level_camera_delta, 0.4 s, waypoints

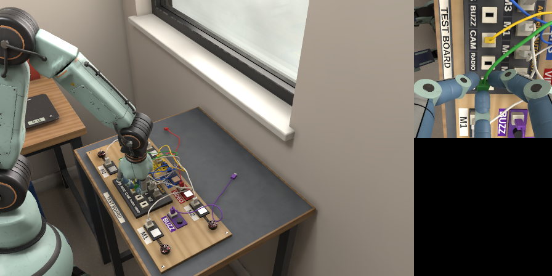R -212 831 843, -13 97 21, 99 11 8, 13, tips 0 -13 146, 13 7 147, -14 7 145. Base. Camera 934, 0 61 79, 100 0 0

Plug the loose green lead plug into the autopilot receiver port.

R492521525501500501487t501510495i490489493m505497497 B500500500
